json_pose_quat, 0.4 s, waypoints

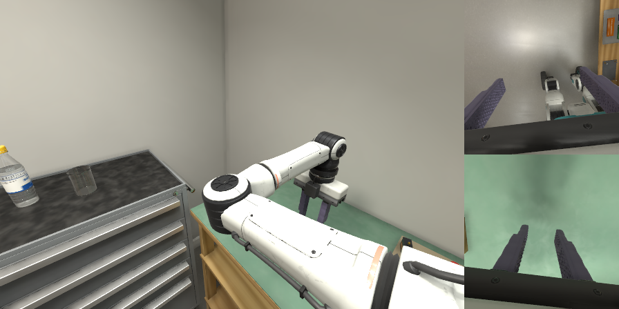R 333 -530 118, 2 0 -100, -100 4 -2, 45. L 409 163 319, 0 0 -100, 0 -100 0, 128. Base. Head -40 25. Camera 141 -59 561, 70 -58 -42, -64 -77 0
{"right": {"position": [0.333, -0.530, 0.118], "rotation": [0.006, -0.692, 0.722, -0.005], "gripper": 0.045}, "left": {"position": [0.409, 0.163, 0.319], "rotation": [0.000, 1.000, 0.001, 0.000], "gripper": 0.128}, "base": [0.000, 0.000, 0.000], "head": [-0.696, 0.437]}

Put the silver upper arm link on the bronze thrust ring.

{"right": {"position": [0.211, -0.559, 0.110], "rotation": [0.000, -0.687, 0.726, 0.000]}}
